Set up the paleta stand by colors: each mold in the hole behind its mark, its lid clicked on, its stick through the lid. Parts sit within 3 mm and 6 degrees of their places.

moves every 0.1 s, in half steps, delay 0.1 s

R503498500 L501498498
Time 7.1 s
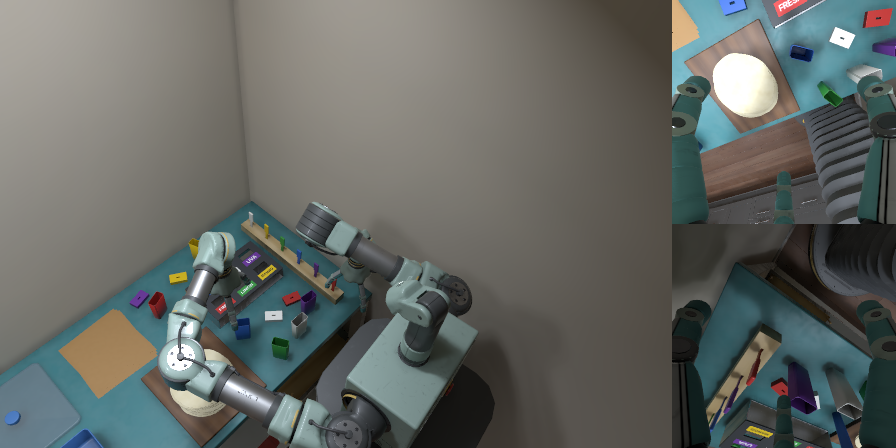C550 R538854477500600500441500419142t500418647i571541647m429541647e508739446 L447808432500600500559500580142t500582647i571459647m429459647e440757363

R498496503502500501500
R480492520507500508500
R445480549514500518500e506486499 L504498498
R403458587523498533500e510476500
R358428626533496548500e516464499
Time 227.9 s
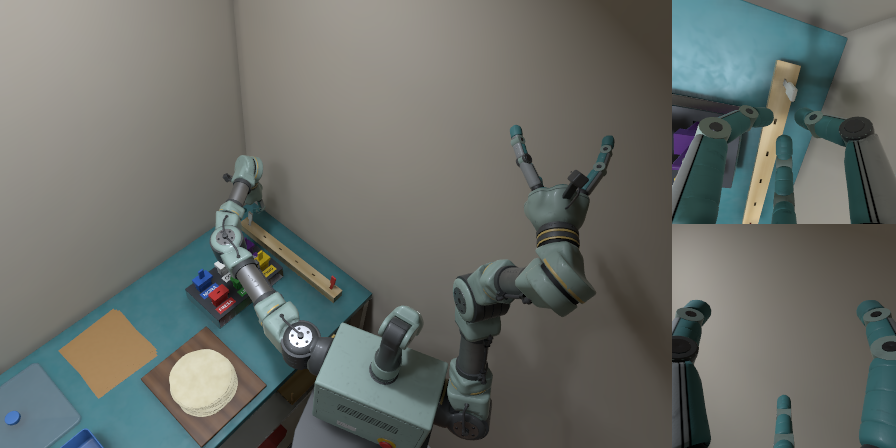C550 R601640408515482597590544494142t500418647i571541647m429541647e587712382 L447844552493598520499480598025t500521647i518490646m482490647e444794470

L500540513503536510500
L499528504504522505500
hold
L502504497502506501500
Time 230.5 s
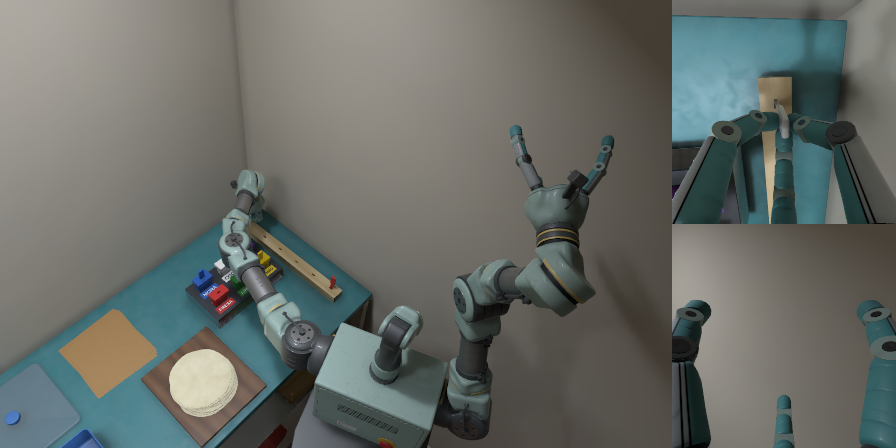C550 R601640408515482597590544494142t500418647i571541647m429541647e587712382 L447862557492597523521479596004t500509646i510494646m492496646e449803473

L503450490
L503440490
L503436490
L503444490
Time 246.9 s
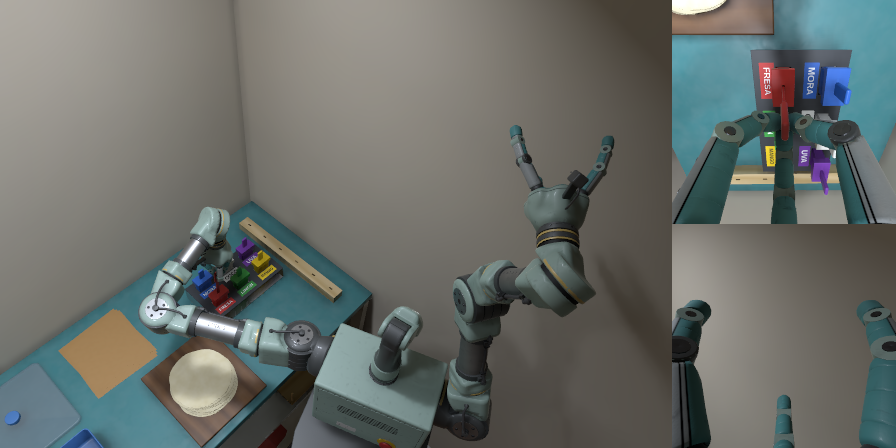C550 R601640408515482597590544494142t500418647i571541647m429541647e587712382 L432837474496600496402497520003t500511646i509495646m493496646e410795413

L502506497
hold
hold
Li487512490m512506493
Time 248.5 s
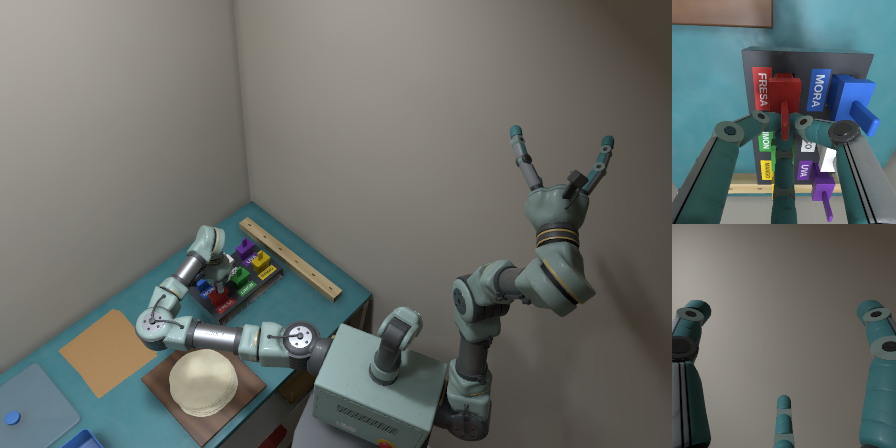C550 R601640408515482597590544494142t500418647i571541647m429541647e588712382 L431851473500600503401500517003t500511645i509496646m494496646e408800405

hold
hold
hold
hold
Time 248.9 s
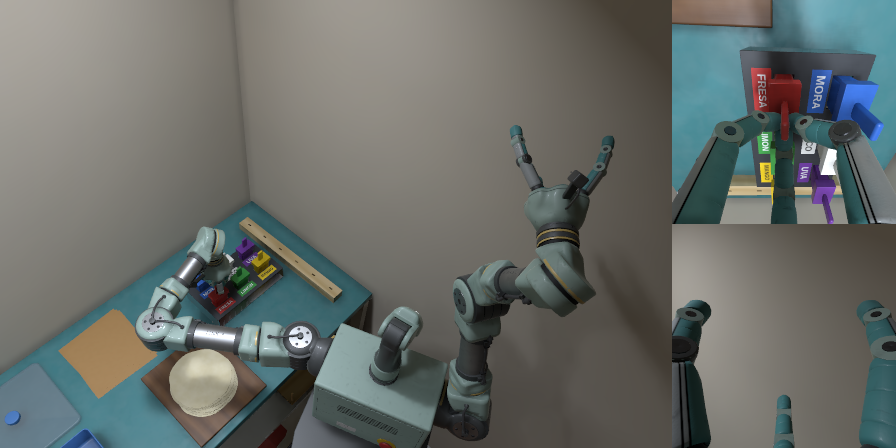C550 R601640408515482597590544494142t500418647i571541647m429541647e587712382 L431852472500600503401500517003t500511645i509496646m494496646e408800405

Lt500493496i493506495m505503497
Lt500501500i499500500m501500500
Lt500501500i501499500m499499500
Lt500502500i502499500m498499500
Lt500503500i503499500m497498500
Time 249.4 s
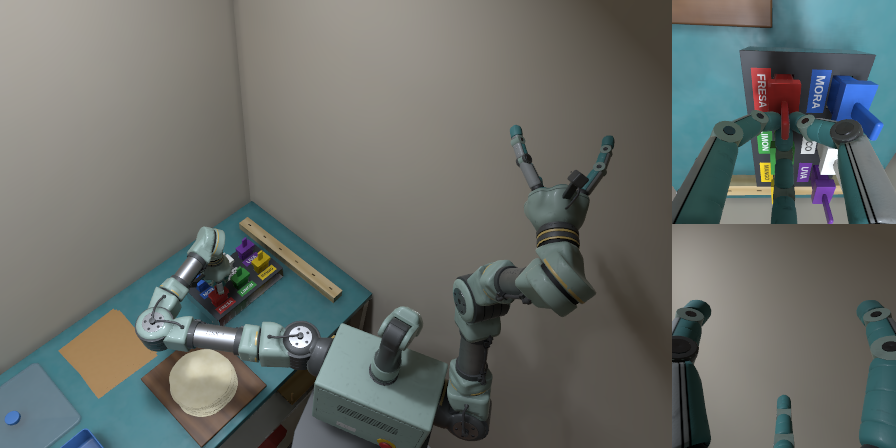C550 R601640408515482597590544494142t500418647i571541647m429541647e587712382 L431852473500600503401500517006t500513646i510495646m493496646e408800405

Lt500506500i506497500m492496500
Lt500506500m493496500
Lt500503501m494497501
Lm497498501
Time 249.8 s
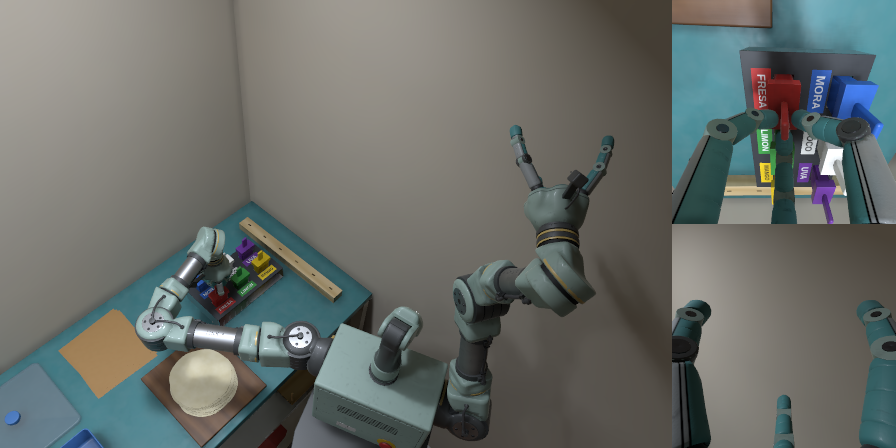C550 R601640408515482597590544494142t500418647i571541647m429541647e587712382 L431852472500600503401500517017t500518646i515492646m487493646e408800405

hold
L502490497i501499500
L502478497
L502460497
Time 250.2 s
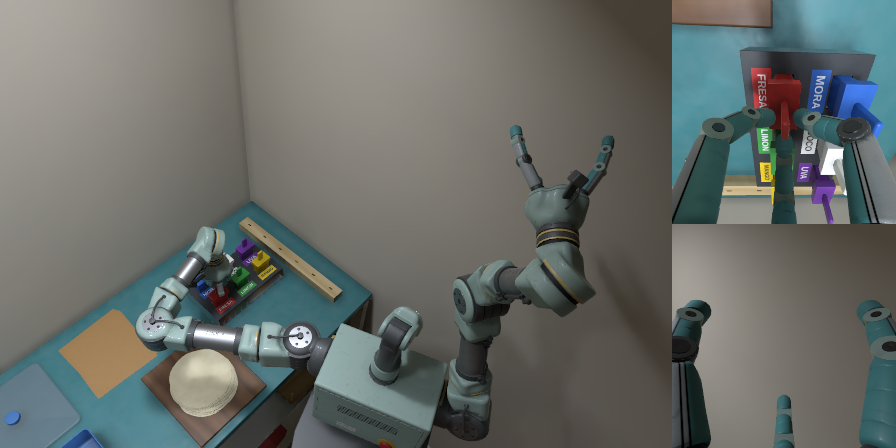C550 R601640408515482597590544494142t500418647i571541647m429541647e587712382 L431851472500600503401500517022t500519647i516491646m484491647e408800405

L501440496502498501500e500492507
L499422492500494500500t500508500i507496500m492495500
L496406482500490500500t500517500i514492500m485491500
L488398463498484499500t500524500i520488500m479488500
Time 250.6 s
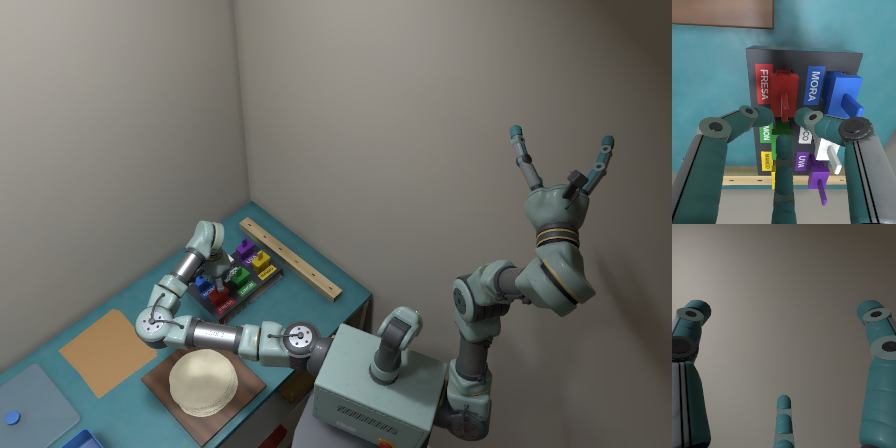C550 R601640408515482597590544494142t500418647i571541647m429541647e588712382 L431841472500600503401499515036t500527647i522487646m478487647e408798406

L479400439498478499500i517490500
L470416414498472499500i510494500m490494500
L462434395498468499500
L457456381497466500500t500501500
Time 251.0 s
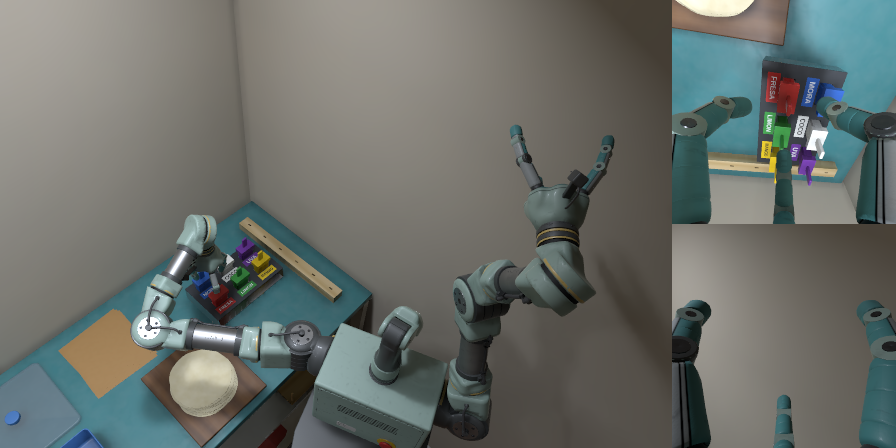C550 R601640408515482597590544494142t500418647i571541647m429541647e587712382 L427827461500600502400500501072t500544647i538478646m462478647e408793397

L454472376497464500500
L457486376497466500500e520478369
L457494381498466499500e527480370
L463500394498470499500e530484382
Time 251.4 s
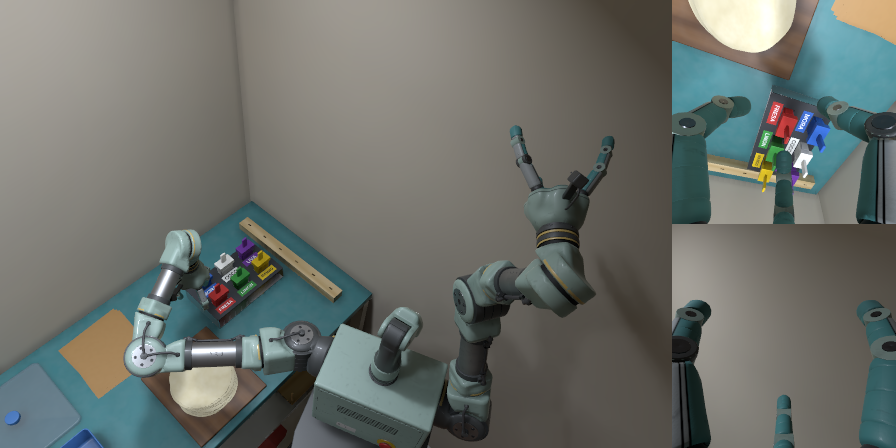C550 R601640407515482597590544494142t500418647i571541647m429541647e588712382 L421824444500600501401500485073t500544647i538478646m462478647e409791382

L467506409498474499500e529496404
L475510428497480500500e523504427
L483514449497486500500
L490512470
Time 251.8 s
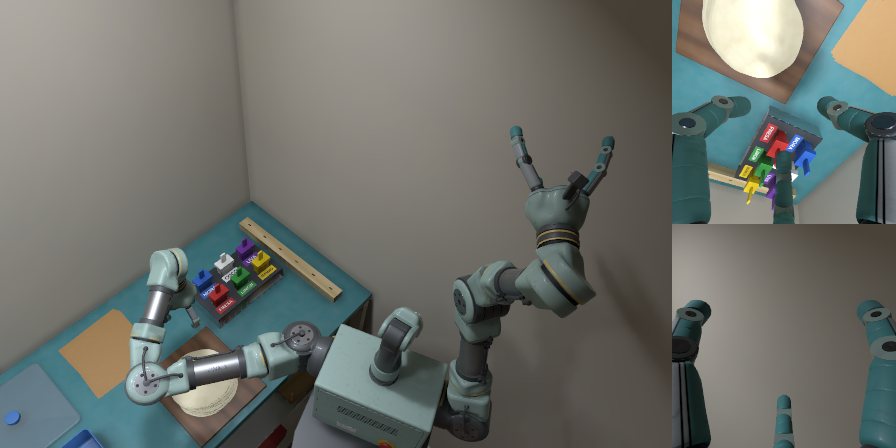C550 R601640407515482597590544494142t500418647i571541647m429541647e587712383 L415826429500600501404500470073t500544647i538478646m462478647e415789363

L497508485500496500500
hold
hold
hold
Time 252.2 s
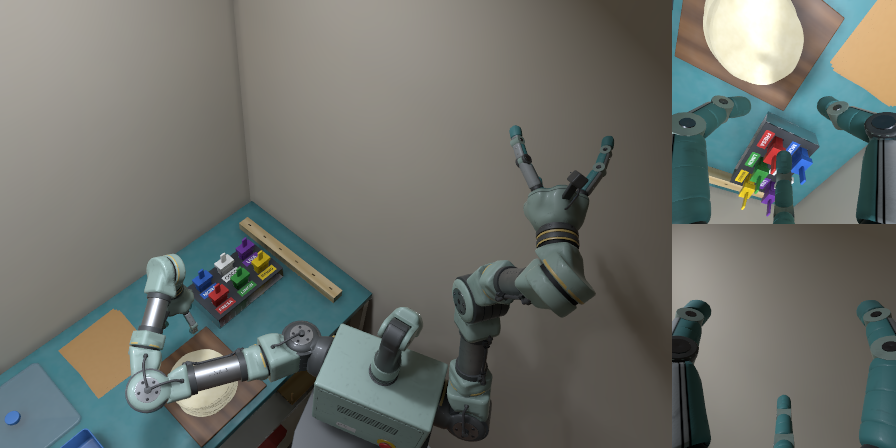C550 R601640408515482597590544494142t500418647i571541647m429541647e587712383 L414827428500600500405500469073t500544647i538478646m462478647e415790361

hold
hold
hold
hold
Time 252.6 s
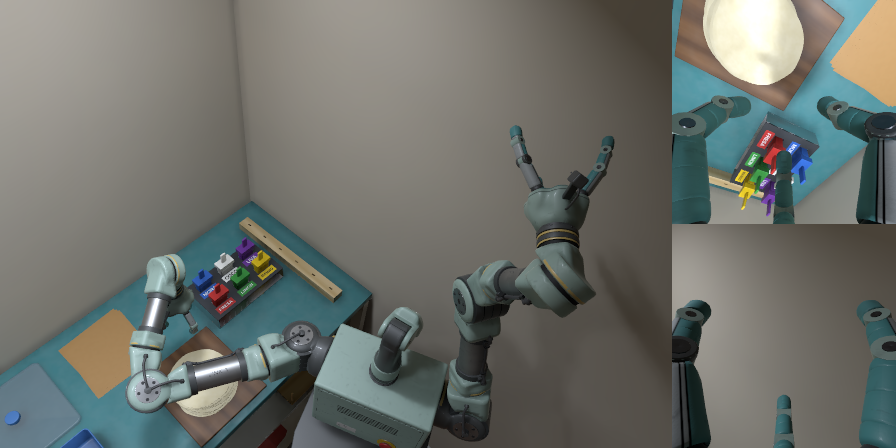C550 R601640407515482597590544494142t500418647i571541647m429541647e587712383 L415827428500600500405500469073t500544647i538478646m462478647e415790361

hold
hold
hold
hold
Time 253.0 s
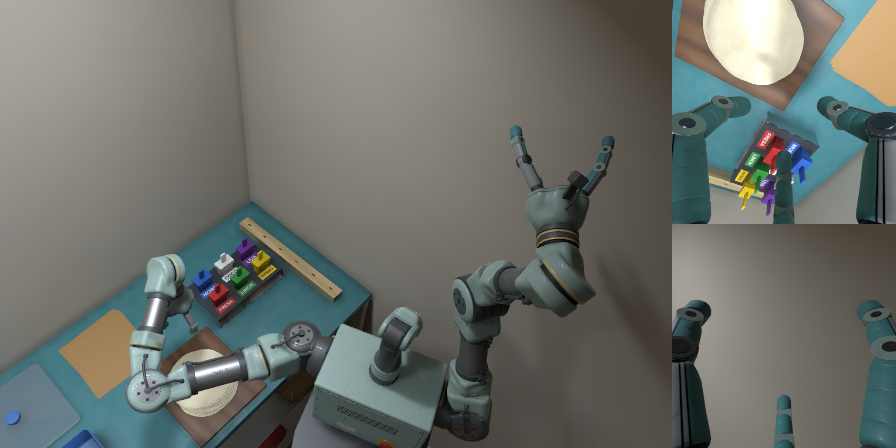C550 R601640407515482597590544494142t500418647i571541647m429541647e587712383 L415827428500600500405500469073t500544647i538478646m462478647e415790361

done
